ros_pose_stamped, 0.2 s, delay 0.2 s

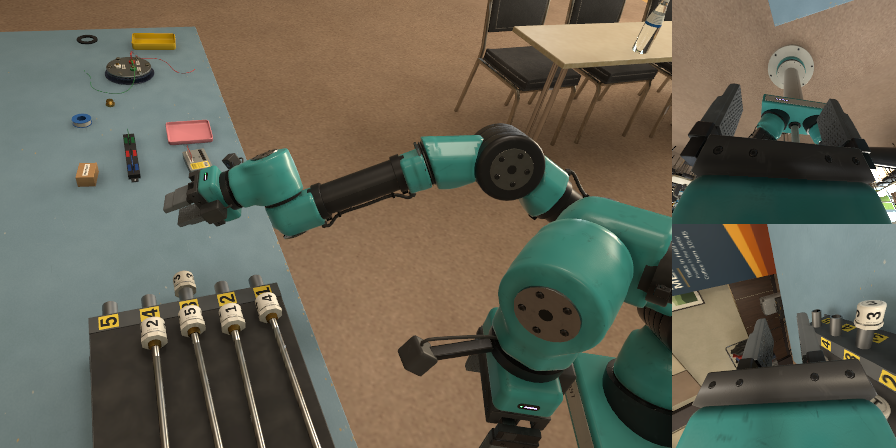R 967 -227 246, 87 12 -48, -45 -21 -87, 32. L 500 175 409, 0 0 -100, 0 -100 0, 94. Camera 688 477 896, 0 -75 -67, -99 -10 11
right_pose: {position: {x: 0.9674, y: -0.2266, z: 0.2459}, orientation: {x: -0.687, y: 0.518, z: -0.363, w: 0.358}}
right_gripper: {position: 0.0322}
left_pose: {position: {x: 0.5004, y: 0.1754, z: 0.4090}, orientation: {x: 1.000, y: 0.000, z: 0.000, w: 0.000}}
left_gripper: {position: 0.0940}

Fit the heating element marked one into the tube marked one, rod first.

right_pose: {position: {x: 0.9458, y: -0.1830, z: 0.2263}, orientation: {x: -0.705, y: 0.582, z: -0.330, w: 0.235}}
left_pose: {position: {x: 0.5003, y: 0.1757, z: 0.4090}, orientation: {x: 1.000, y: 0.000, z: 0.001, w: 0.000}}
